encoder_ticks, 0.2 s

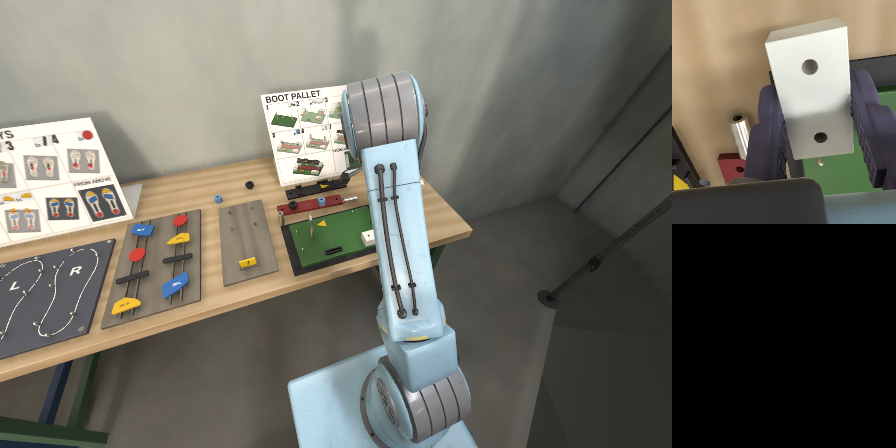R joints -1 33 -22 98 -18 53 58, 566 -179 938, 1 -26 -97, -100 -5 0, 33. Torso joints 460. Camera 15 158 1448, 65 -23 -73, -34 -94 0
2037,2423,1798,3160,1848,2657,2707,33,460

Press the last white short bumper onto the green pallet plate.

1962,2416,1783,3184,1844,2666,2789,0,460
